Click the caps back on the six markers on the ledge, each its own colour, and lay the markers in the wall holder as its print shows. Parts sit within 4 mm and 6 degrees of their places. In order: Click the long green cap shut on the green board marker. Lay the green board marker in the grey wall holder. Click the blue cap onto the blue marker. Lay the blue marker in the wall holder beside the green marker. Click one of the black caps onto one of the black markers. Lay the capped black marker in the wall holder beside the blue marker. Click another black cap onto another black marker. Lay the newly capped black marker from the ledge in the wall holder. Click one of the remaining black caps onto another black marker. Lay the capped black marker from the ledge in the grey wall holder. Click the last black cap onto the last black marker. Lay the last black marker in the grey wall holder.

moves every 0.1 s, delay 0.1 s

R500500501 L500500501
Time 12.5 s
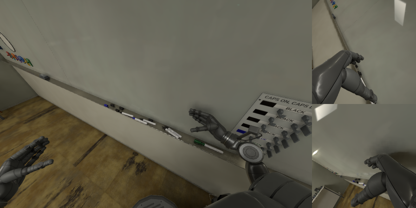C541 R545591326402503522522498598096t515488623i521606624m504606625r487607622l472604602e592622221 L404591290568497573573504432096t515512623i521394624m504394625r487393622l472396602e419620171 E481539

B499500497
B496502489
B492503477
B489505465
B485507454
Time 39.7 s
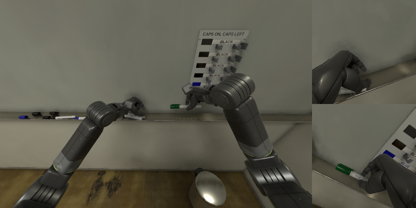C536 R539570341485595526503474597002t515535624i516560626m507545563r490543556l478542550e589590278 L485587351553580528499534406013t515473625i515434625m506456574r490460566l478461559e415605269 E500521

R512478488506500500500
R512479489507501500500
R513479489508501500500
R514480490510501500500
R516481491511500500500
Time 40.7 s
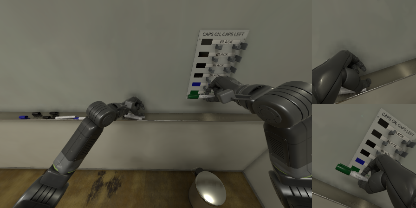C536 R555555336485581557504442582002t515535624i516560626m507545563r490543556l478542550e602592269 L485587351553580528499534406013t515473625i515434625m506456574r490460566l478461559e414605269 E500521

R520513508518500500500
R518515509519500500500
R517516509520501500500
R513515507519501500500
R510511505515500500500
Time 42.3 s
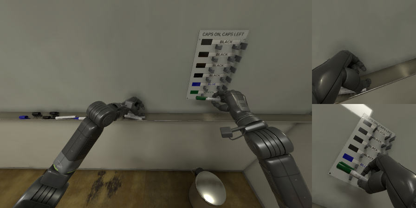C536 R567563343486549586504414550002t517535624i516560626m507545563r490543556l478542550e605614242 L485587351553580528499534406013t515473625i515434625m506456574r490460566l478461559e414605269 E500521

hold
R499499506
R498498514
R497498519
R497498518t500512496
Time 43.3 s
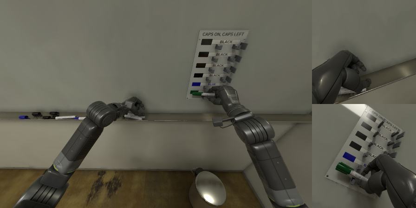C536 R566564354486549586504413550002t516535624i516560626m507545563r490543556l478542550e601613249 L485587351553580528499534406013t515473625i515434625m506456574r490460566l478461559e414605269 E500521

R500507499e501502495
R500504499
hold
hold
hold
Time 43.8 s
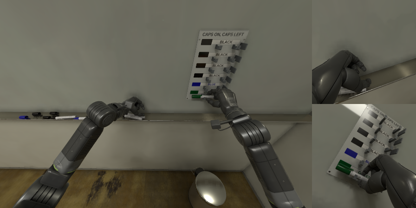C536 R566567354486549586504413550002t516535624i516560626m507545563r490543556l478542550e601614247 L485587351553580528499534406013t515473625i515434625m506456574r490460566l478461559e414605269 E500521

Rt501506498i501494498 L515496497501500500500t500499500
Rt500499500i500499500 L531494496502500500500
R500497496i500501500 L542496497502500500500e527501512
R501495492t500498500i500501500 L539501499502499500500e526501510
R502492487t500498500i500502500 L525502499
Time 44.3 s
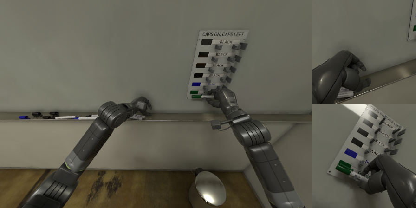C536 R566567353486549586504413550005t516534624i516562626m507545563r490543556l478542550e601614247 L496586351553580530499536407012t515472625i515434625m506456574r490460566l478461559e421605272 E500521

R501490482499499501500t500497500i499503500 L509500499
R495493475494495504500t500492500i499508499m500498503r500499504l500498503
R486499470489491506500m500497505l500499503
R472506471486489508500t500494500m500499507r500498507l501498506
R458512478485488509500i500501500m500500506l501499503
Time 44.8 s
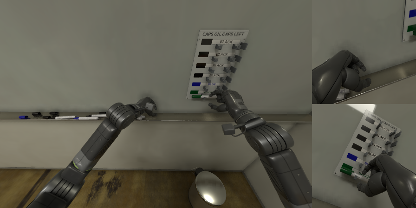C536 R563565342476556580505419558015t515526624i515569625m507542567r490542559l478541553e607612243 L501587351552579531500537407012t515472625i515434625m506456574r490460566l478461559e425605274 E500521

R448515487485488509500m500501506r500500504
R447515494485488508500r500500502l500500502
R454513498485488508500r500500502l500500503
R467510500487489508500l500500502
R495507500491493506500r500500502l500500502
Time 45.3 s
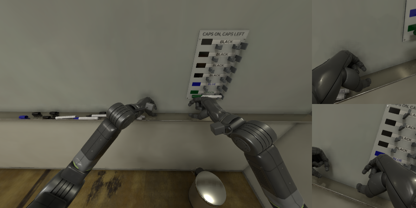C536 R539573337453568556502438578017t515524624i515569625m507543573r490541565l478539558e602612251 L501587351552579531500537407012t515472625i515434625m506456574r490460566l478461559e425605274 E500521

R523506499495497502500
R545506498497499500500
R552507500498500500500
R556508502498500500500
R555508503498500500500r500499500
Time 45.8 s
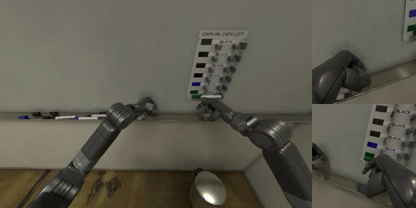C536 R554578337448571548501444583017t515524624i515569625m507543574r490541566l478539559e611608244 L501587351552579531500537407012t515472625i515434625m506456574r490460566l478461559e425605274 E500521

R556507504498500500500
R555507504498500500500
R554507505
R554508506498500500500
R554508506
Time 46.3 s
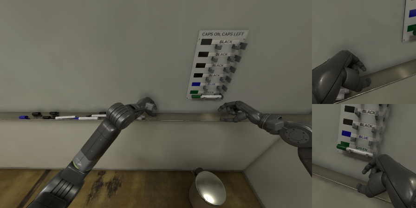C536 R582582339448572545501447585017t515524624i515569625m507543574r490540566l478539559e623600231 L501587351552579531500537407012t515472625i515434625m506456574r490460566l478461559e425605274 E500521

R554507507498500500500
R554507508498500499500
R553507509498500499500
R544506509498500499500
R533504508498500500500
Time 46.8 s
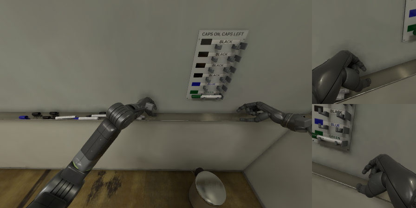C536 R610587343448574543501450587017t515524624i515569625m507543574r490540566l478539559e625596232 L501587351552579531500537407012t515472625i515434625m506456574r490460566l478461559e425605274 E500521

R518501504 L499498499
R506500501
R500499499
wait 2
B500501500
B500505500
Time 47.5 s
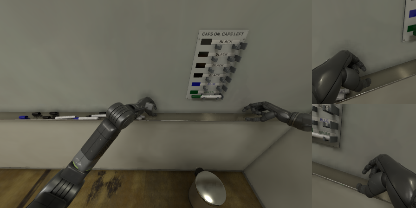C536 R617588345448574541501452588017t515524624i515569625m507543574r490540566l478539559e625594235 L501586351552579531500537407012t515472625i515434625m506456574r490460566l478461559e425605274 E500521

L499499499 B500512500
B500519500
B501525500
B501531501
B501537501
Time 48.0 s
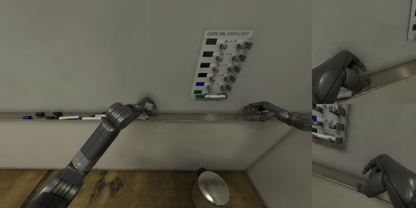C536 R616588345448574541501452588017t515524624i515569625m507543574r490540566l478539559e625594235 L500587351552579531500537407012t515472625i515434625m506456574r490460566l478461559e424605274 E500521

B500542500
B501548500
B501552500
B501558501
B501561501
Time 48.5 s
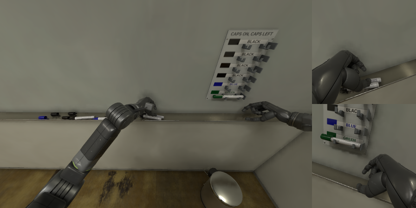C536 R617588345448574542501452588017t515524624i515569625m507543574r490540566l478539559e624594235 L500586351552579531500537407012t515472625i515434625m506456574r490460566l478461559e424605274 E500521

B501565501
B501568500
B501571500
B501574500
B501576501
